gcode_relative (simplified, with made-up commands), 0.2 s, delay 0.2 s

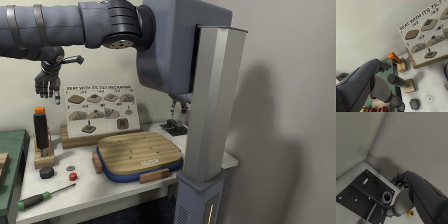R 472 -490 138, -1 1 -100, -19 -98 -1, 73, tips 15 3 125, 21 91 126, 4 91 125, -12 92 122, -27 91 108. L 480 286 330, 0 0 -100, -100 0 0, 96, tips 15 12 123, 21 -106 124, 4 -106 125, -13 -107 122, -28 -104 102. Base. Camera -452 533 589, 67 -67 -31, -69 -72 8

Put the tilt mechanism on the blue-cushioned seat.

T1 G91 G1 X2.8 Y-3.1 Z-8.9 A-0.1 B0.0 C-1.0 S73.3
